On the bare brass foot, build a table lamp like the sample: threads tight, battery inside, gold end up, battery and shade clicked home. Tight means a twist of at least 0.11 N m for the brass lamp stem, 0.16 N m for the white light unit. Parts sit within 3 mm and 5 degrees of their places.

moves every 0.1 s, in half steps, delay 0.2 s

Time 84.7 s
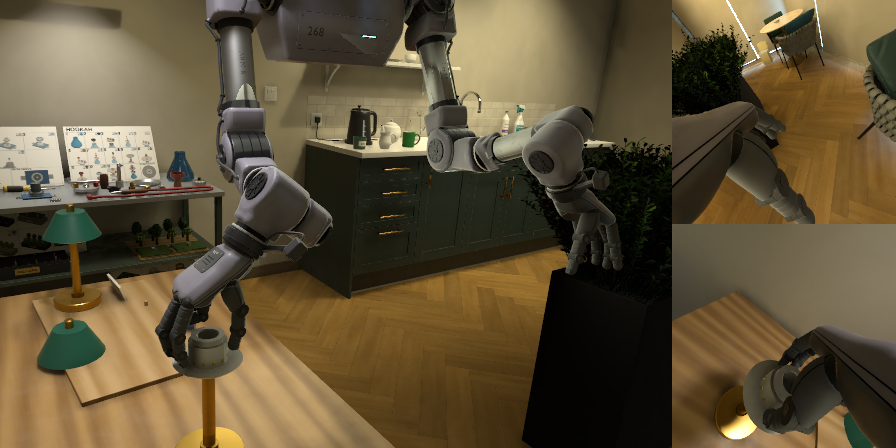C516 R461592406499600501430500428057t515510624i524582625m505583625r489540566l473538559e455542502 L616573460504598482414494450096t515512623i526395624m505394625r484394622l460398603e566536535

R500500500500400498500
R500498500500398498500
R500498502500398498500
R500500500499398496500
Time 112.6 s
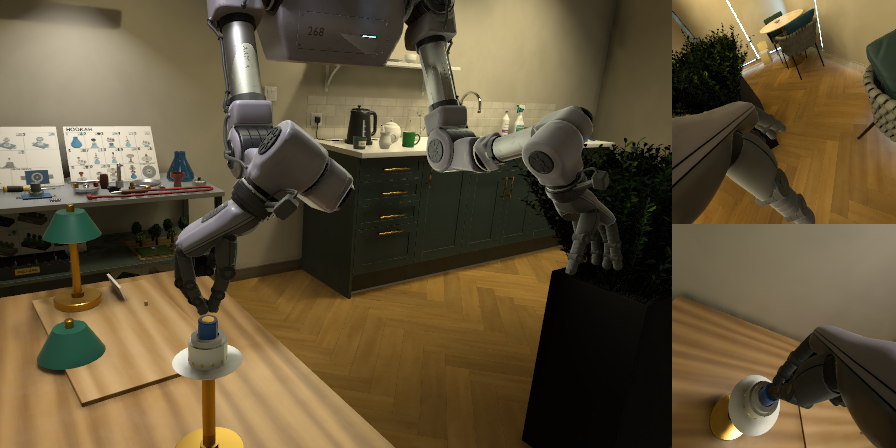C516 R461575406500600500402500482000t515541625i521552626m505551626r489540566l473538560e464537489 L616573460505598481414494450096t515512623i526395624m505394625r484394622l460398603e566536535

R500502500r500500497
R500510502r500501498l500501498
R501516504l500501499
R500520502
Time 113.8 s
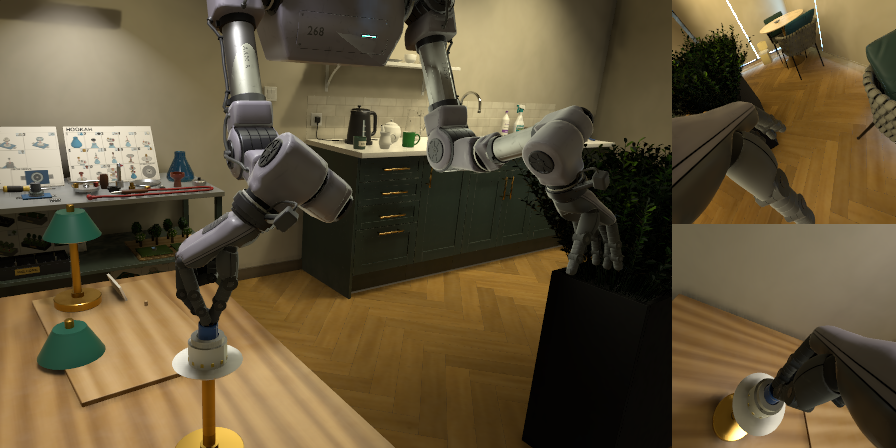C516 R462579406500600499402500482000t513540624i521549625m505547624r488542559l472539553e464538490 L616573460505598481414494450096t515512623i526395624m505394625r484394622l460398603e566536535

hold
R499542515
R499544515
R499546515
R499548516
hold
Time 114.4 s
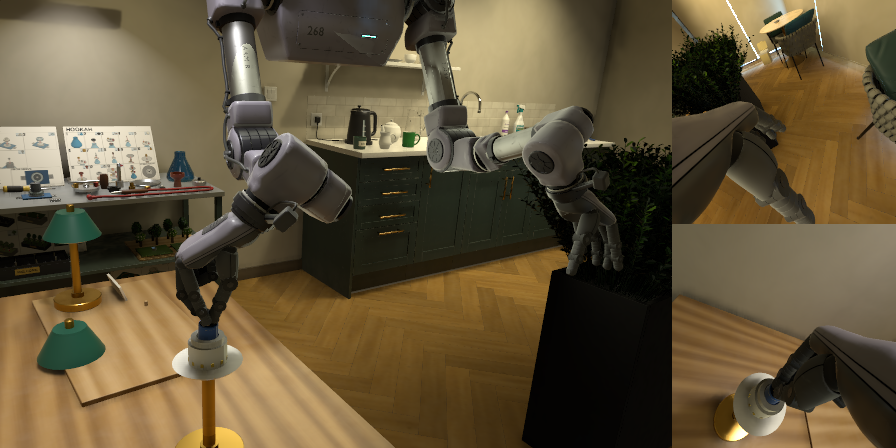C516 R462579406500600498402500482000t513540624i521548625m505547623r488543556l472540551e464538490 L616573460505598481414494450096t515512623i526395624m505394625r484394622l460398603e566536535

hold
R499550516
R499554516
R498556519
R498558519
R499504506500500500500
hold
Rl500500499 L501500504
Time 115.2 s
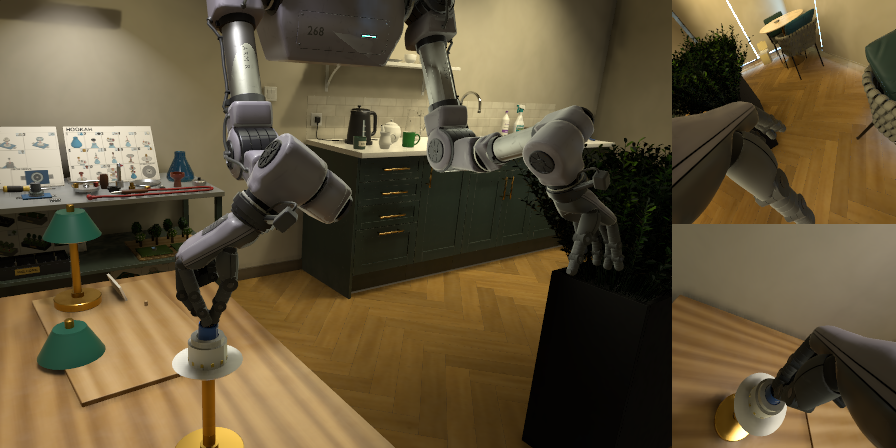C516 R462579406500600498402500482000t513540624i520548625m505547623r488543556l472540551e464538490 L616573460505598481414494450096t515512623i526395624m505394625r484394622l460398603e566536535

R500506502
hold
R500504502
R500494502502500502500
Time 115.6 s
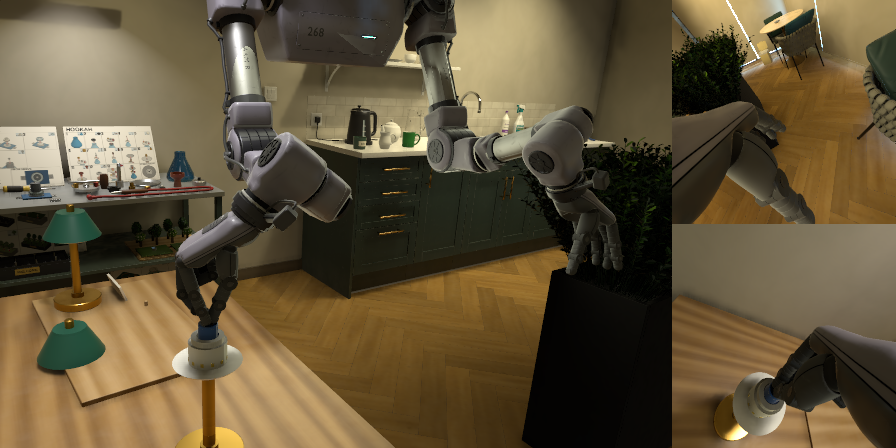C516 R462579406501600498402500482000t514541624i521549625m505548624r488543556l472540551e464538490 L616573460505598481414494450096t515512623i526395624m505394625r484394622l460398603e566536535

R500480502504500501500
R500464500504500501500
R500456500
R500458502
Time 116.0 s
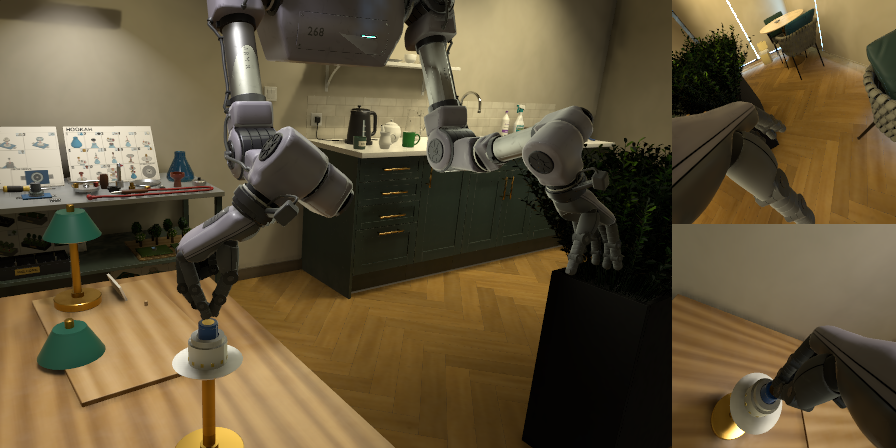C516 R462575407500600500402500482000t514541624i521549625m505548624r488543556l472540551e464537489 L616573460505598481414494450096t515512623i526395624m505394625r484394622l460398603e566536535

R501468504
R498482502
hold
R500500500t502509497i500496498m500498499r500501498l500501499
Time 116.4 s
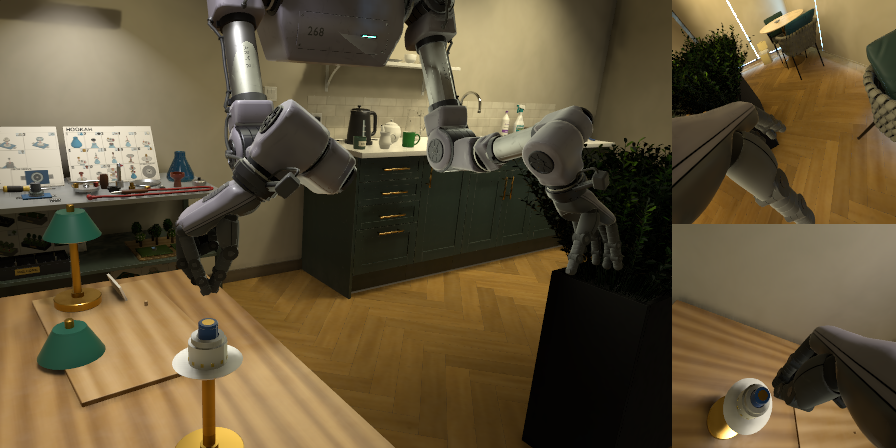C516 R462568407500600500402500482000t514541624i521549625m505548624r488543556l472540551e465537488 L616573460505598481414494450096t515512623i526395624m505394625r484394622l460398603e566536535

Rt501502499i500500499m500501500r500500499l500501500
R500502500r500499502l500499502
R502520498r500498504l500498503
R502540498i500498500l500498503
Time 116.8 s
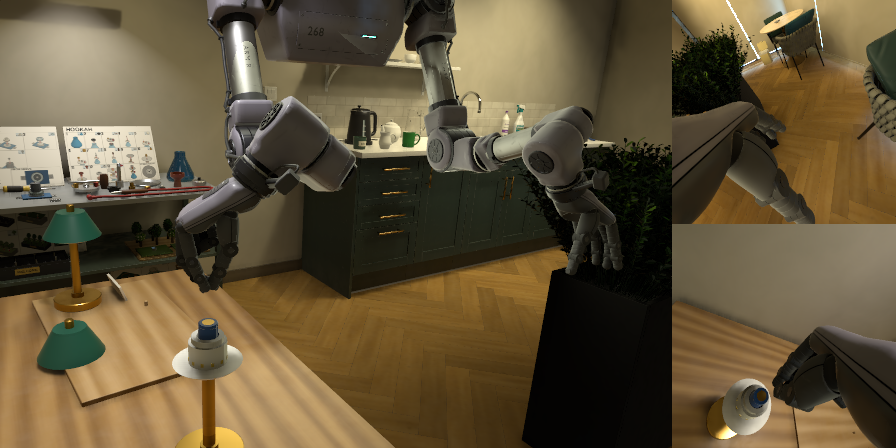C516 R462568407500600501402500482000t514541624i521551625m505549624r488543555l472541550e465537488 L616573460505598481414495450096t515512623i526395624m505394625r484394622l460398603e566536535

R502544498500500498500r500499503l500499502
R502536498
R500528498i500498499l500500501
R500520500
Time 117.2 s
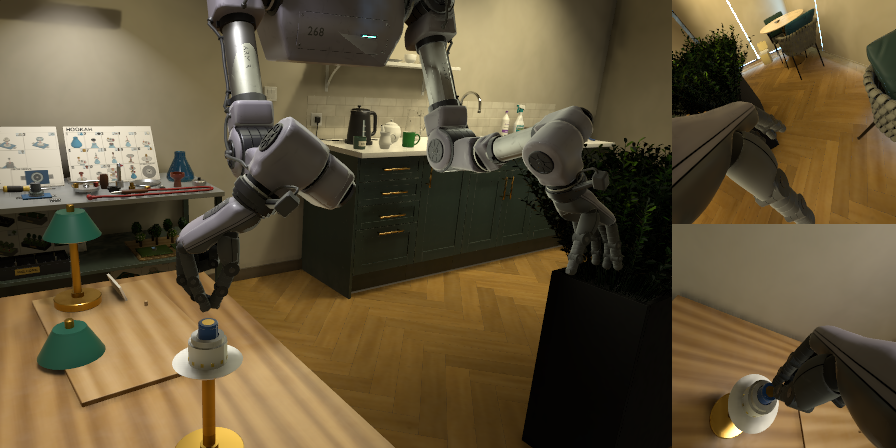C516 R462576407500600501402500482000t514541624i521551626m505549624r488541560l473539554e464537489 L616573460505598481414494450096t515512623i526395624m505394625r484394622l460398603e566536535

R498514502m500499500
R497512503
R495512505
R497516507t501505499i500497499r500500501
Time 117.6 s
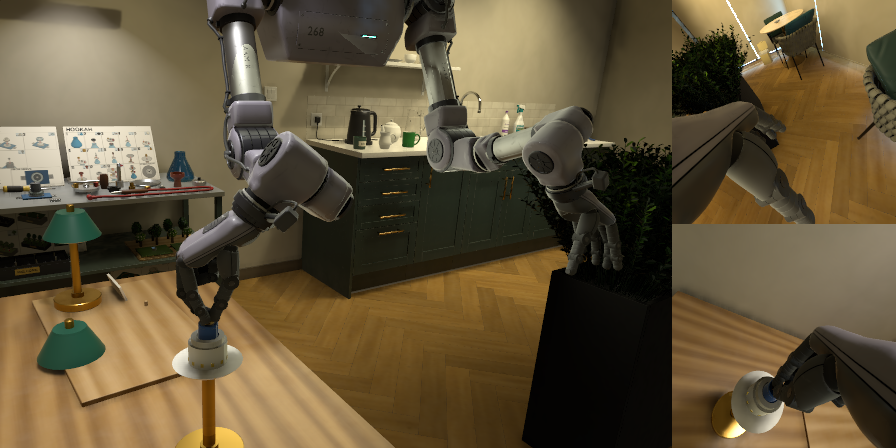C516 R462579407500600500402500482000t514540624i521550625m505549624r488541560l473539554e464538489 L616573460505598481414494450096t515512623i526395624m505394625r484394622l460398603e566536535

R497520507t502511496i500495498m500497498
R496524509t502516494i499493497m500495497r500501498l500500499
R496530511l500501498
R494534511
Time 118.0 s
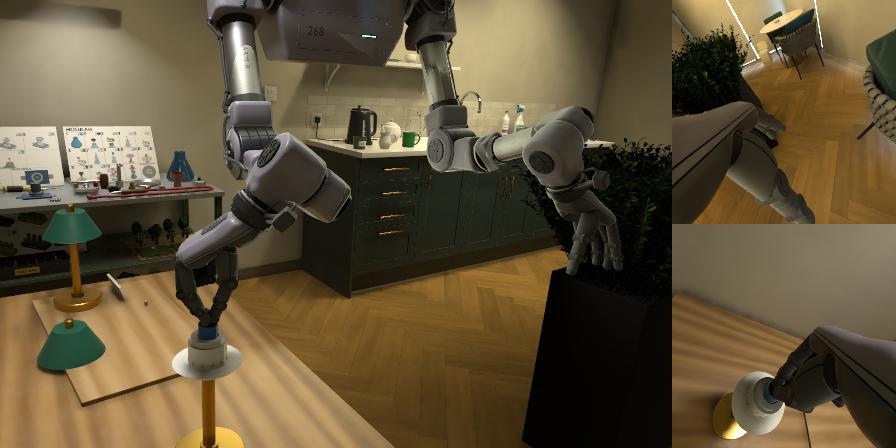C516 R461579406501600499402501482000t514540624i521549625m505548623r488541560l473539554e463538490 L616573460505598481414494450096t515512623i526395624m505394625r484394622l460398603e566536535

R495534513502500502500r500501497l500501498
hold
hold
R499512506
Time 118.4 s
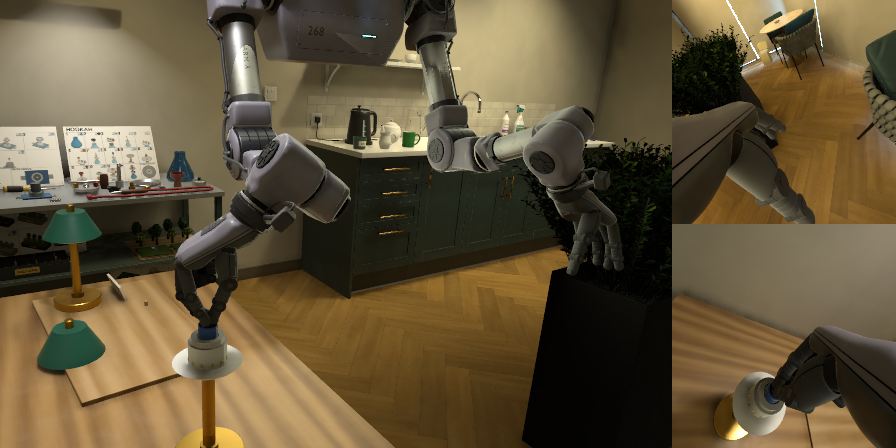C516 R461580406501600498402501482000t514541624i521549624m505547623r488543557l472540552e463538491 L616573460505598481414494450096t515512623i526395624m505394625r484394622l460398603e566536535

R502494502t503515495m500496498l500500499
R500480502502502502500t502507497i500500499m500502500r500499502l500499501
R497472505500506502500t501493500i501512501m500514502r500499505l500498505
R483482514t501483501i501514500m500519501r500498509l501498507
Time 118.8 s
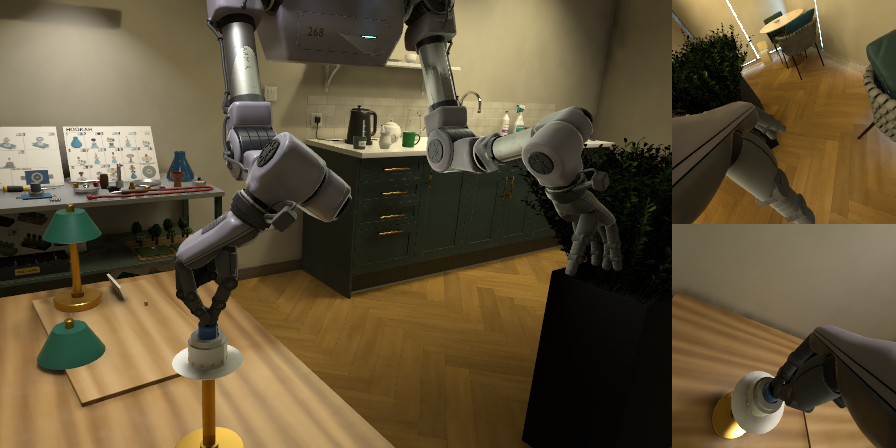C516 R461579407501600500402501482000t514542624i521550625m505548624r488543556l472540551e464538490 L616574461505598482414495450096t515512623i526395624m505394625r484394622l460398603e566536535

R469494525t500482501i502517500m500519501r500498507l500500506
R453498537i501512500r500499505l500500504
R448498542t500495500
R446498542r500500501
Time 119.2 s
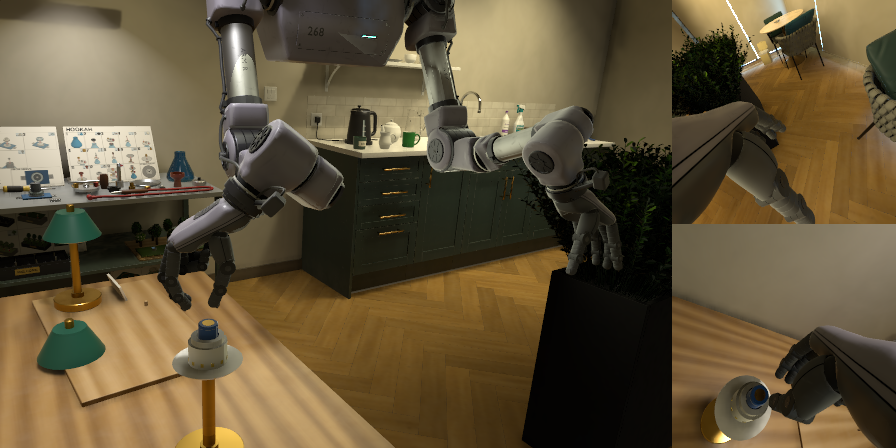C516 R455575412500600500401500484028t515525624i522568625m505569625r489540565l473538559e459540494 L616573460504598481414494450096t515512623i526395624m505394625r484394622l460398603e567536535

R446498542
R444498543
R448500542
R460500533
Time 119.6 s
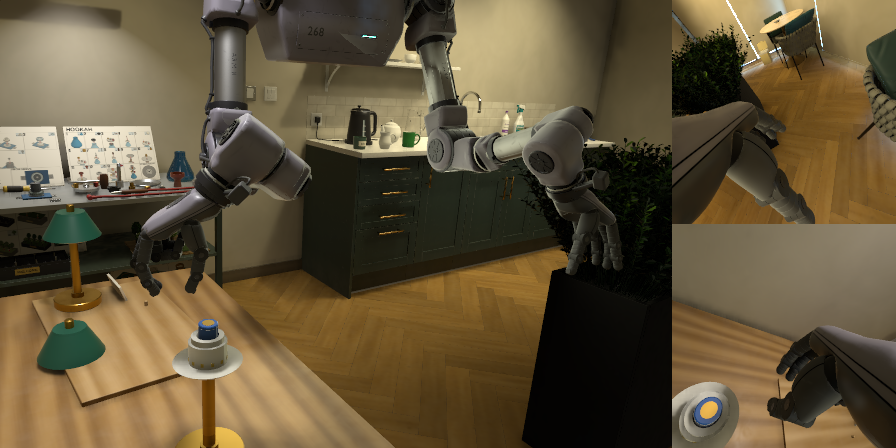C516 R443575421500600500401500484032t515523624i523571625m505571625r489540566l473538560e447542503 L616573460504598481414494450096t515512623i526395624m505394625r484394622l460398603e567536535

R474498520
R488500509
R497500503
hold
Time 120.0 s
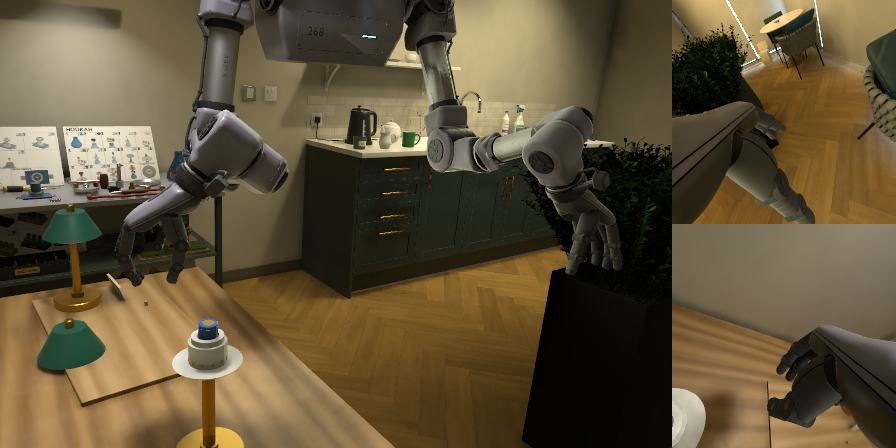C516 R437574426500600500401500484032t515523624i523571625m505571625r489540566l473538560e440543507 L616573460504598481414494450096t515512623i526395624m505394625r484394622l460398603e567536535

hold
R527502476t500498500i500502500m500502500
R557504453
R573504441
R572504444
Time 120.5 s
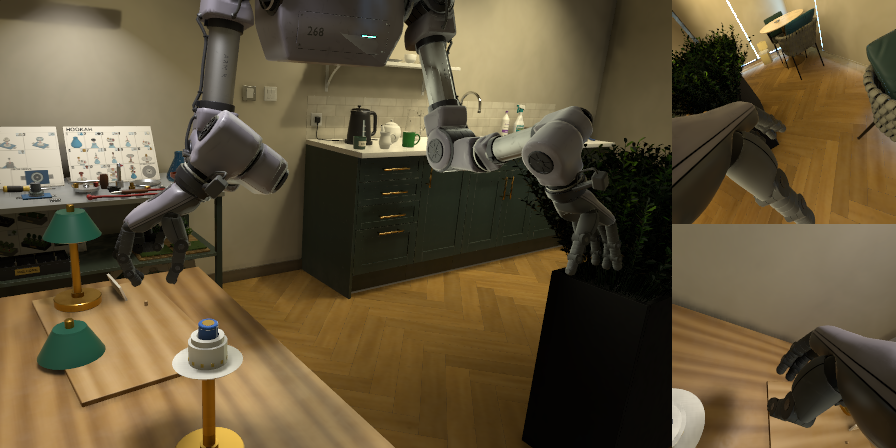C516 R441575423500600500401500484034t515523624i523572625m505572625r489540566l473538560e446542503 L615574461504598482414494449096t515512623i526395624m505394625r484394622l460398603e566536535

R566504447
R564504447
R549508461
R526514480
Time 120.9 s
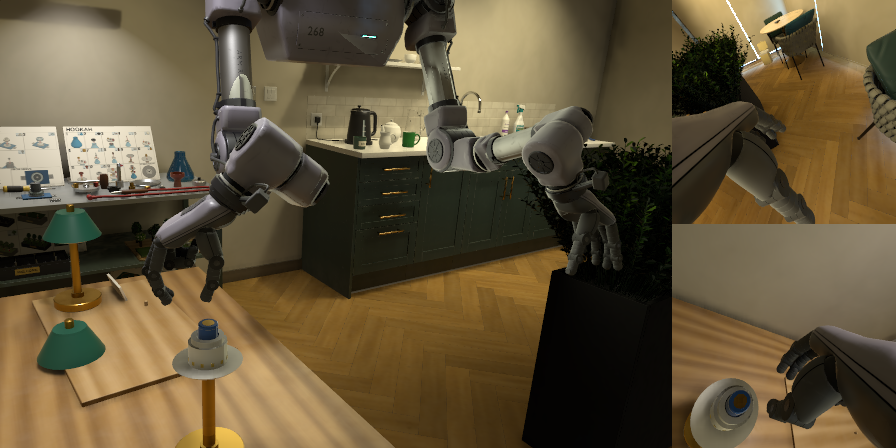C516 R454576412500600500401500485036t515522624i523573625m505572625r489540566l473538560e458540494 L616574460505598481414495449096t515512623i526395624m505394625r484394622l460398603e566536535

R509522494
R502526498t500501500i500499500m500499500
R500522500t500503500
R500516500t500508499i500497500m500497499r500500498l500500498
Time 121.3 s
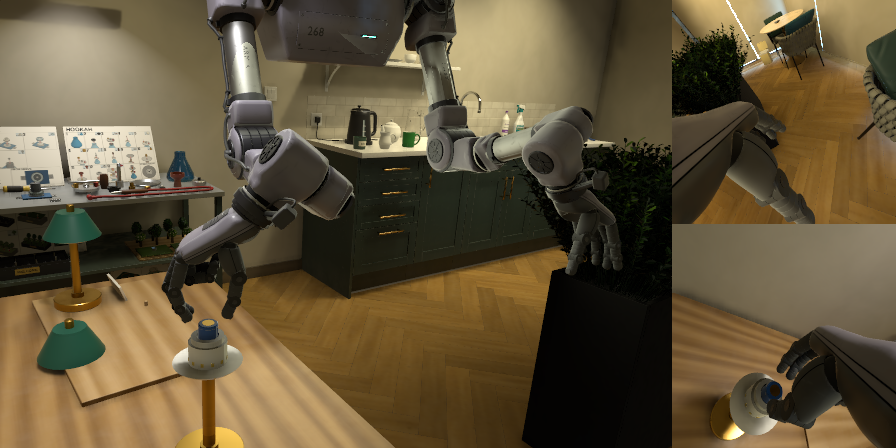C516 R461579406500600500401500485036t515522624i523573625m505572625r489540566l473538560e464537489 L616574460505598482414495450096t515512623i526395624m505394625r484394622l460398603e566536535

R500508500t500501500i500501500m500500501r500499500l500499500
R500504500t500498500i500499500m500500501
Rr500500501l500500501
Ri500499500
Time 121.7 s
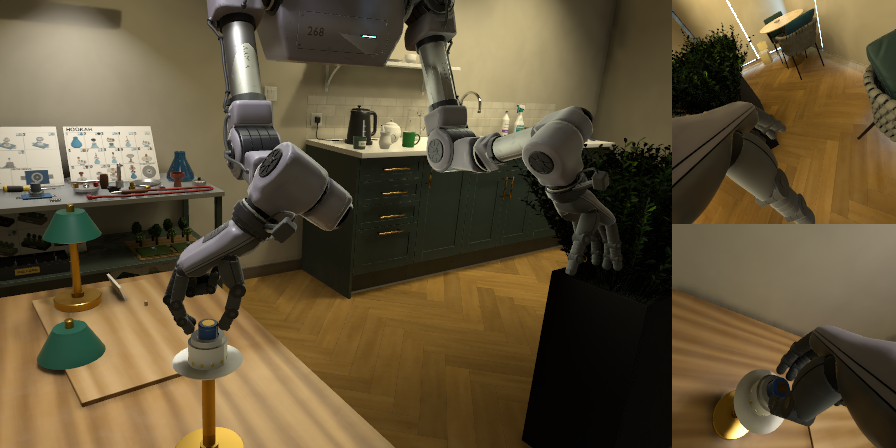C516 R462582406500600500401500484029t515527624i523571625m505571625r489540565l473538559e464537489 L616574460505598481414494450096t515512623i526395624m505394625r484394622l460398603e566536535

Rt500501500m500497499
Rt500504500i500496500m500494499
hold
Rt500503500i500496500m500495500
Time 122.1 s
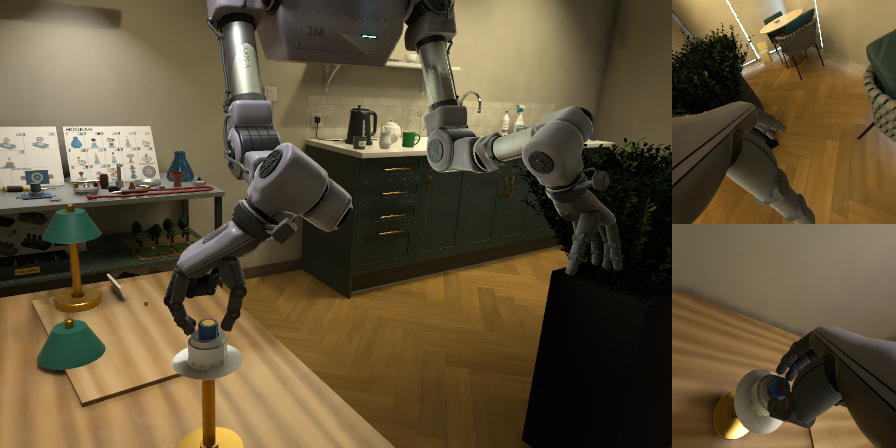C516 R462582406500600500401500484029t515524624i523570625m505568625r489540566l473538560e464537489 L616574460505598481414494450096t515512623i526395624m505394625r484394622l460398603e566536535

Rt500503500i500496500m500496500
Ri500496500m500496500
Rt500498500i500496500m500501500
Rt500498500i500496500m500501500
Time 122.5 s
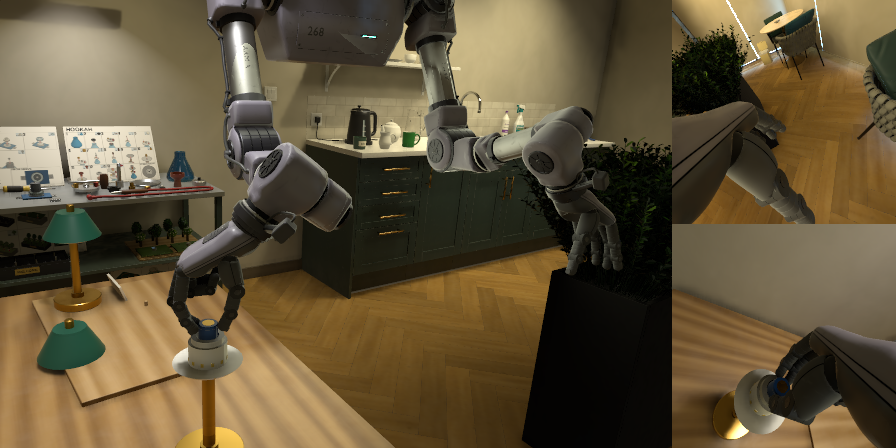C516 R462582406500600500401500484022t515527624i522565625m505564625r489540566l473538560e464537489 L616574460505598481414494450096t515512623i526395624m505394625r484394622l460398603e566536535

Rt500505499i500499499m500497499
Rt501514497i500495498m500493498r500500497l500500498
hold
R500496500t501514496i499493498m500493497r500500497l500500497
R500488500t501514496m500492497r500500497
R500478500t501515496i499492498l500500498
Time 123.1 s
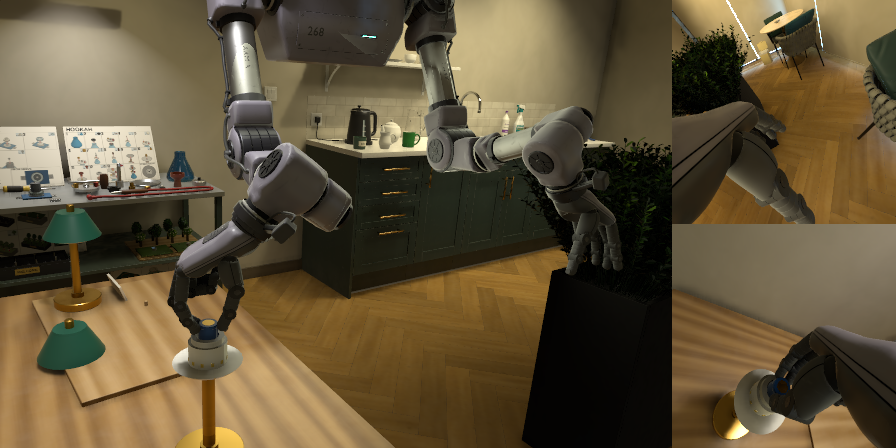C516 R462582406500600500401500484019t515529624i522563625m505563625r489540563l473538558e464537489 L616574460505598481414494450096t515512623i526395624m505394625r484394622l460398603e566536535

R500470500t501516496i499491498m500491497r500500497l500500498
R500472500t502516495r500500497l500500498
R500478500t502517495m500491496l500500498
Ri499491497r500501497l500501498
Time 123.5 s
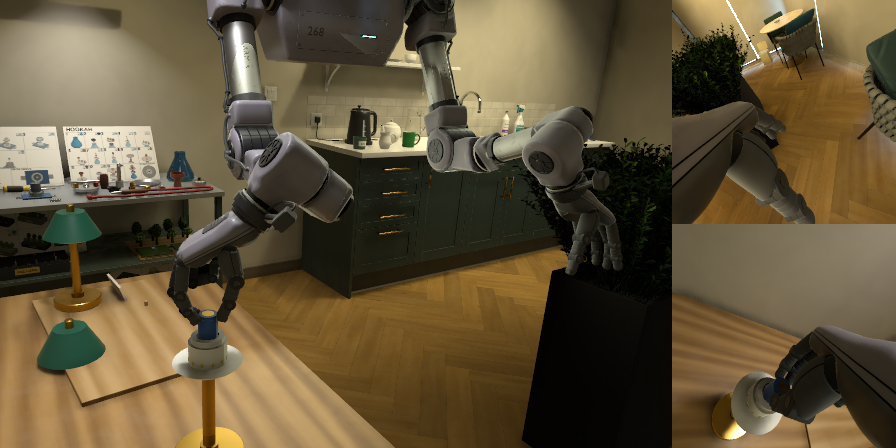C516 R461577406500600500401500484018t515529624i522562625m505563625r489540560l473538555e464537489 L616574460505598481414494450096t515512623i526395624m505394625r484394622l460398603e566536535

hold
Rt502518494m500490496l500501498
Rt502519494r500502499
Rt502523492i499489496m500489495l500501499
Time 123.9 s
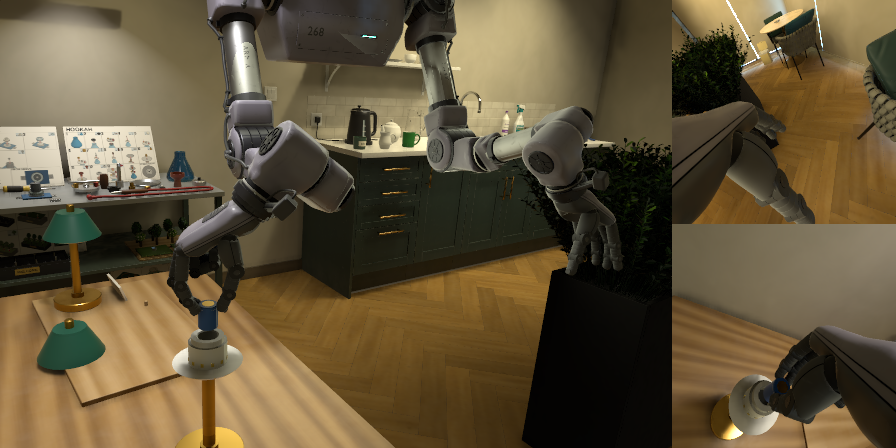C516 R462575406500600500401500484018t515529624i522562625m505563625r488541557l473539552e464537489 L616574460505598481414494450096t515512623i526395624m505394625r484394622l460398603e566536535

R498506500497500497500t504532487i499484494m500484493l500501499
R496514501497500495500t504533486m500483492
R496514501497500497500t504534485i499482493m500482491
R500512500
R500512500
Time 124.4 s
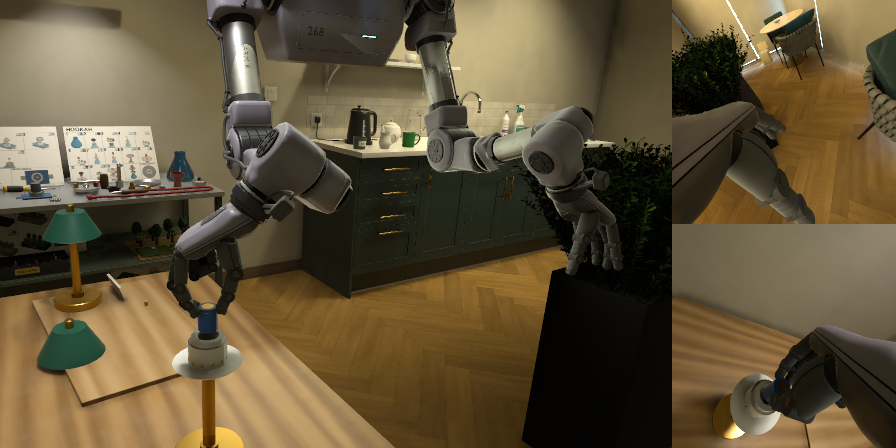C516 R461577406502600499401502484017t515530624i522562625m505562625r488543556l472540551e463538489 L616574460505598481414494450096t515512623i526395624m505394625r484394622l460398603e566536535

R500514500
R500516500t505535485i498481493m500481491
R500518500t505536484m500480491
R500516500t505536483i498481492m500480490
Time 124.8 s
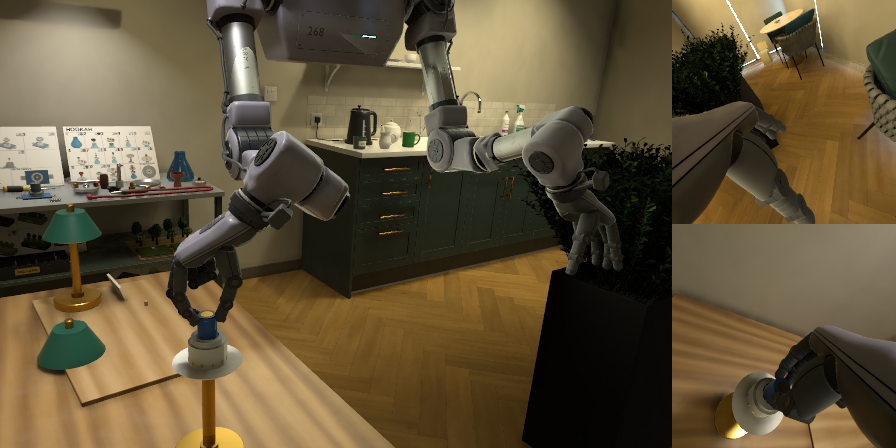C516 R461580406503600498401502484017t515530624i522562625m505563625r488543556l472540551e463538490 L616574460505598481414494450096t515512623i526395624m505394625r484394622l460398603e566536535

R498516502
R499518504
R499520506
R500522508
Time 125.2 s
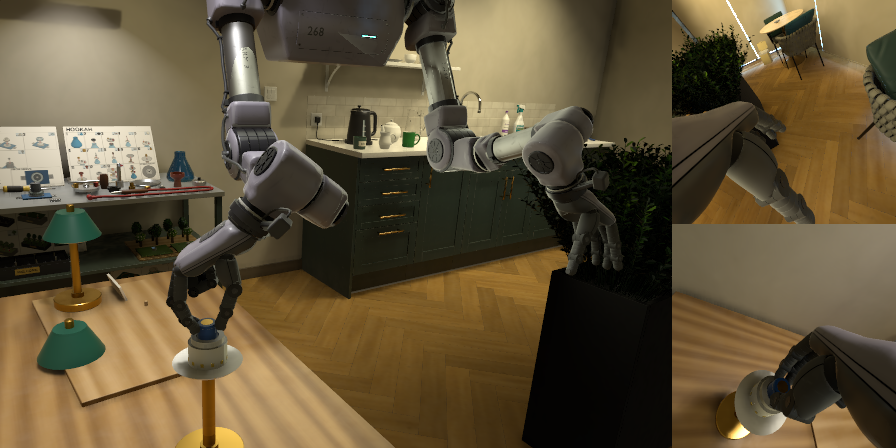C516 R461582406503600498401502484017t515530624i522561625m505562625r488543556l472540551e463538490 L616573460505598481414494450096t515512623i526395624m505394625r484394622l460398603e566536535

R500522508
R499524506
R500526508
R499518506
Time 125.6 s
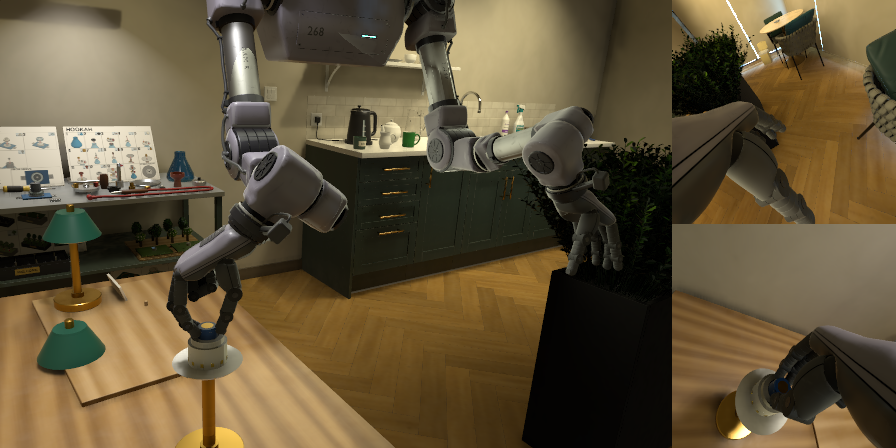C516 R461584406502600497401502485017t515529624i522561625m505562625r488543556l472540551e463538491 L616573460505598481414494450096t515512623i526395624m505394625r484394622l460398603e566536535

R501508504t505538483i499483493m500482492
R500500502
R500492500
hold
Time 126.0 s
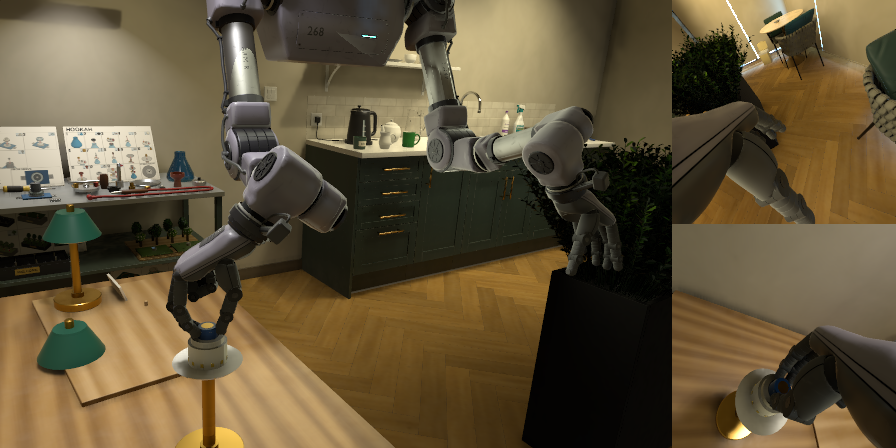C516 R461584406503600498401502484017t514529624i522561624m505562625r488543556l472540551e463538490 L616574460505598481414494450096t515512623i526395624m505394625r484394622l460398603e566536535

R500494498
hold
Ri498481492m500480490
Rt503529489i499486495m500485493
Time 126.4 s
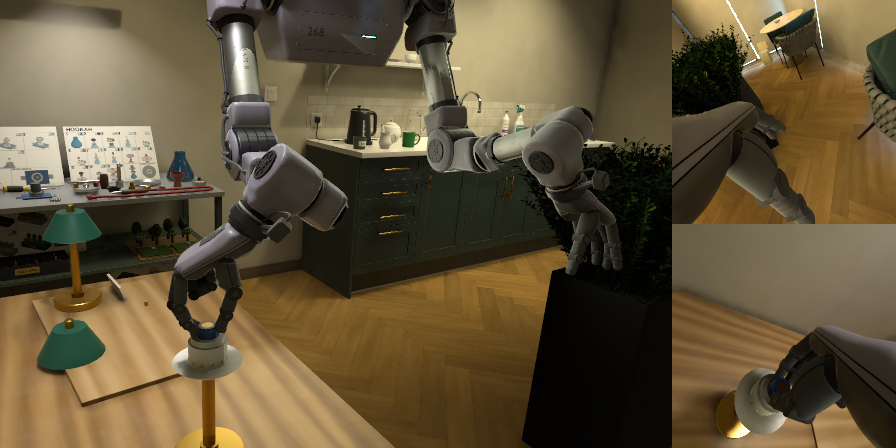C516 R461583407503600498401502484017t515530624i522562625m505562625r488543556l472540551e463538490 L616573461505598482414495450096t515512623i526395624m505394625r484394622l460398603e566536535

R500498500t501510497i500495498m500495498
R502500500t500499500i500501500m500501500
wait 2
R500498500t500500499i500501500m500501500
R500494500t500498500i500502500m500502500
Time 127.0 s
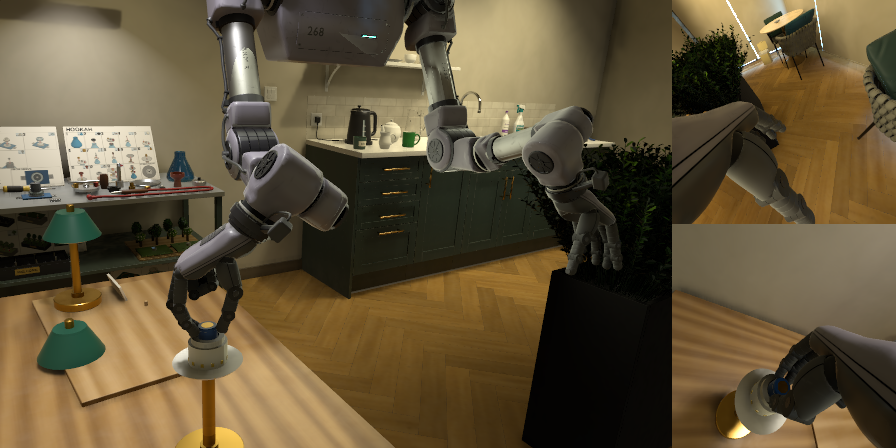C516 R461583406502600498401502484021t514528624i522564625m505564626r488543556l472540551e463538490 L616574460505598481414494450096t515512623i526395624m505394625r484394622l460398603e566536535

R500480500t500494500i501506500m500506499r500499502l500499502
R493466506i501506500m500506499r500498506l500499504
R463470528t501497500i500504500m500504499r500497507l501498505
R430486556502502502500m500501500r500498506l500499505
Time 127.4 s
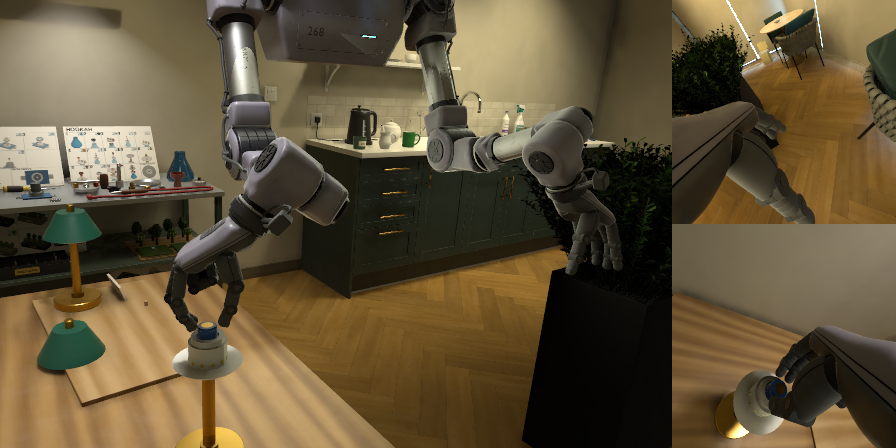C516 R461579407503600498401502484031t514523624i522569625m505570625r488542558l473539553e463538490 L616573460505598481414494450096t515512623i526395624m505394625r484394622l460398603e566536535

R413502570t500501500r500500504l500499504
R412510568r500500503l500500503
R414518568500502500500
R414522568
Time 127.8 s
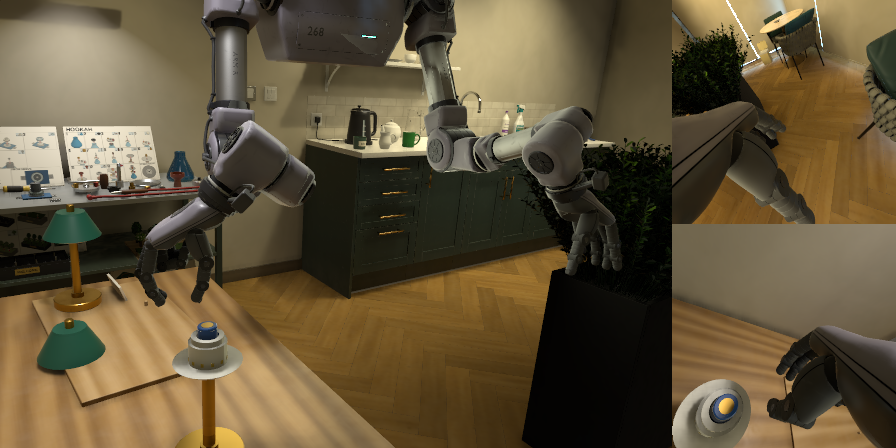C516 R444578420502600498401502485032t515523624i523570625m505571625r489540565l473538558e447542503 L616574460504598481414494450096t515512623i526395624m505394625r484394622l460398603e567536535

R416526565502502502500
R414532566
R418534565500502502500
R420536564
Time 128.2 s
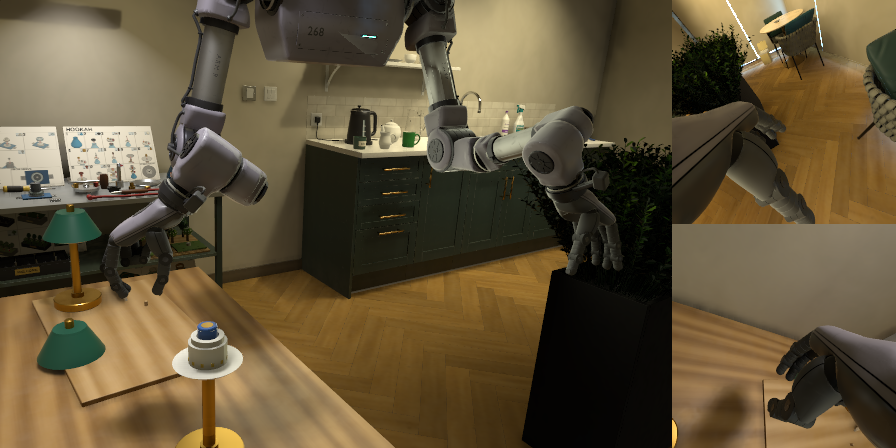C516 R425584435502600499401501487032t515523624i523570625m505571625r489540566l473538559e425540517 L616574460504598481414494450096t515512623i526395624m505394625r484394622l460398603e567536535

R420540564500502500500
R418542565502502500500
R421542562502502500500
R423546560500502502500
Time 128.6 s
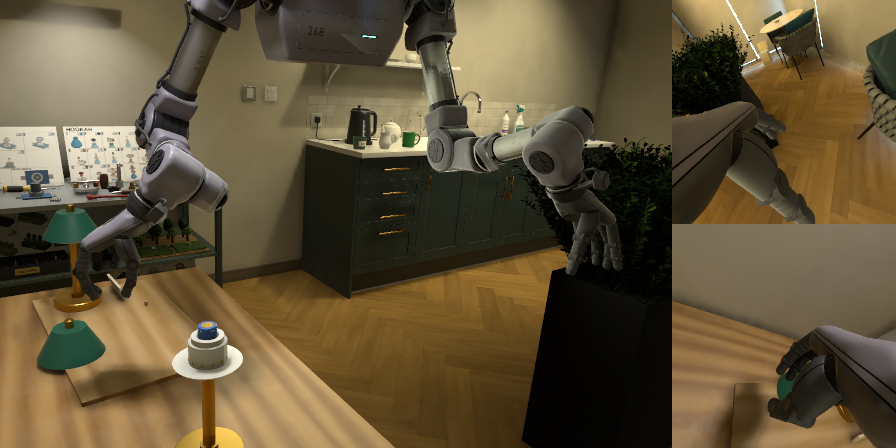C516 R410591447501600499401501488032t515523624i523570625m505571625r489540566l473538559e409534526 L616574460504598481414494450096t515512623i526395624m505394625r484394622l460398603e567536535

R421550562500502502500
R423552562
R430546554500502500500
R439544548
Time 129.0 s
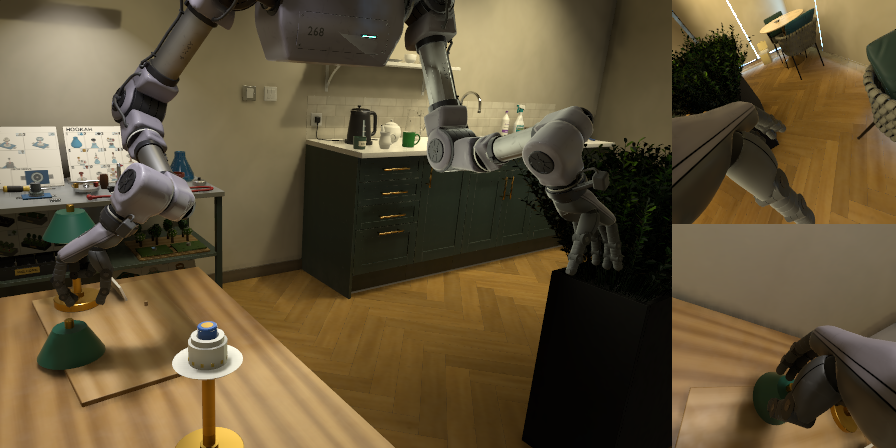C516 R391603462500600500401500489032t515523624i523570625m505571625r489540566l473538559e392520536 L616574461504598482414494450096t515512623i526395624m505394625r484394622l460398603e567536535

R455534536
R473522524
R486512511
hold
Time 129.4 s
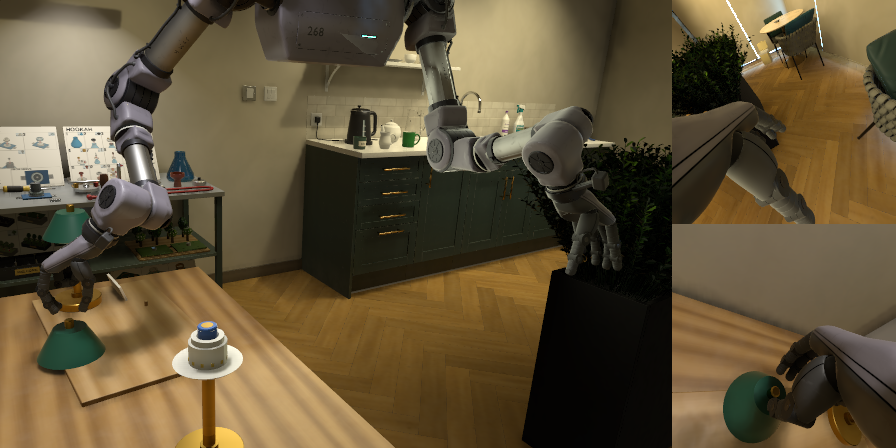C516 R381610470501600500401501490032t515523624i523570625m505571625r489540566l473538559e389517538 L616574461504598482414494450096t515512623i526395624m505394625r484394622l460398603e567536535

R500500500
hold
R500502500
R502510498
R505520497
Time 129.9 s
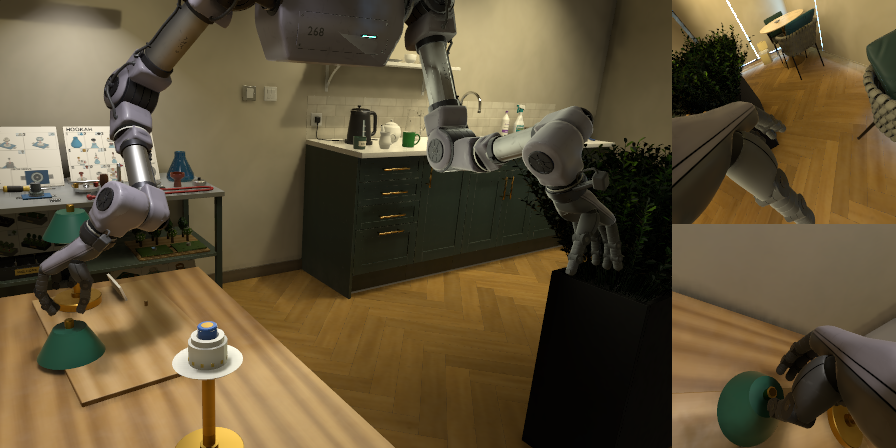C516 R380611471501600500401500490032t515523624i523570625m505571625r489540566l473538559e389516539 L616574460505598481414494450096t515512623i526395624m505394625r484394622l460398603e566536535

R506524499
R504524499i500499500m500499500
R500520500t500504500i500496500m500496500
R498514500m500496500
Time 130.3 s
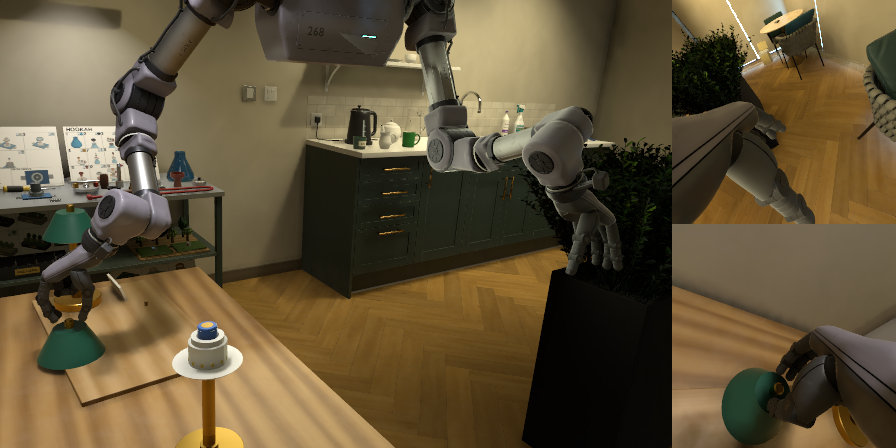C516 R381615470501600500401501490032t515523624i523570625m505571625r489540566l473538559e392519539 L616574460505598481414495450096t515512623i526395624m505394625r484394622l460398603e566536535

Ri500497500m500496500
R500502500m500499500
Rt501513497i499493498m500494498r500500498l500500499
Rt500501500i500499500m500499500r500500501l500500501
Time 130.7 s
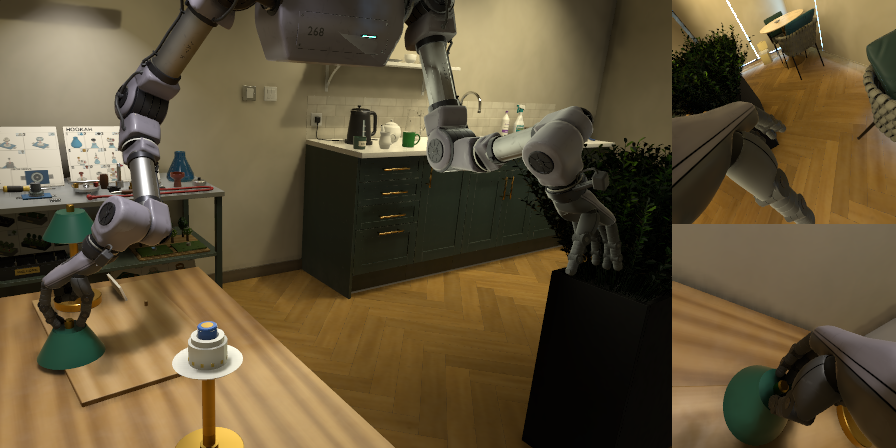C516 R381618470501600500401501490024t515527624i522566625m505566625r489540566l473538559e395521539 L616574460505598481414494450096t515512623i526395624m505394625r484394622l460398603e566536535

Rt500502500i500499500m500498500r500501500l500499500
Rt501505499i500497500m500497499r500501498l500500498
Rt502515495i499492498m500492497r500500497
Rt500497501i500501501m500501501r500499501l500500501
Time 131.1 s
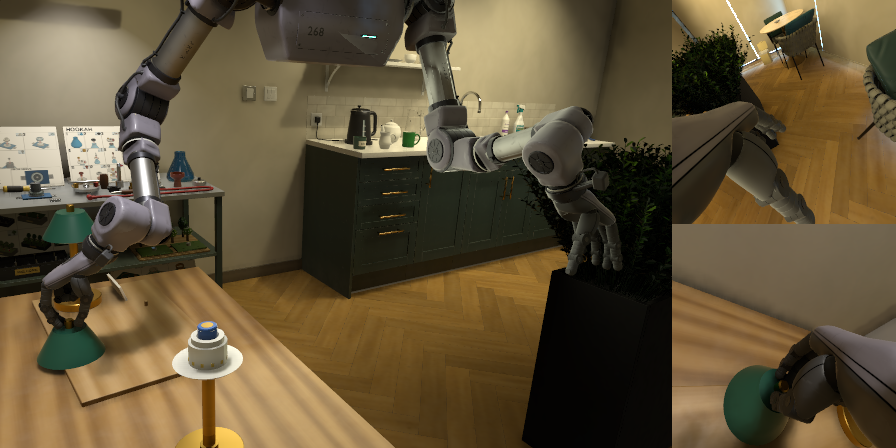C516 R381618470501600500401500490017t515531623i522564625m505564625r489540566l473537559e395521539 L616574460505598481414494450096t515512623i526395624m505394625r484394622l460398603e566536535

Rt499495502i500502501
Rt500503500i500498500m500498500r500500501l500500501
Rt501515495i499492497m500492497r500500497l500500497
Rt502520493i499490497m500490496l500500497
